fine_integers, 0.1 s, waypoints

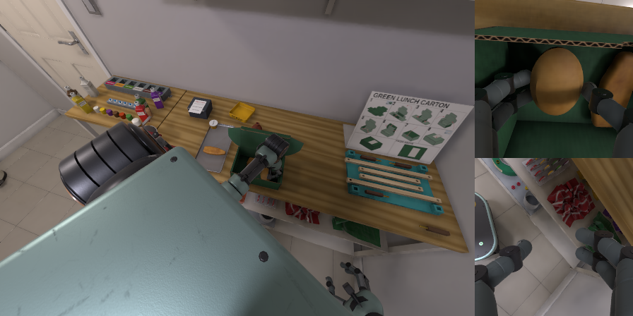R 317 -192 110, 45 40 -80, 89 -20 40, 47, tips 0 -33 145, 12 31 147, -12 32 146. L 472 222 48, 6 4 -100, -52 86 0, 51, tips 0 38 145, 12 -31 146, -12 -29 146. Base. Head 46 57. Camera 101 50 766, 38 39 -84, 71 -70 0
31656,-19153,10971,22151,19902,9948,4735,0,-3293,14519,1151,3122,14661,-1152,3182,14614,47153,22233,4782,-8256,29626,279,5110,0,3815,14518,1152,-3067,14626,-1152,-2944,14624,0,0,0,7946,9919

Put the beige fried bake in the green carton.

31648,-19134,10976,22161,19940,9962,4763,0,-3316,14495,1152,3147,14643,-1151,3212,14619,47108,22304,2134,-8383,29572,257,3635,0,3151,14431,1151,-2506,14525,-1151,-2591,14548,-39,65,-3,7817,9928
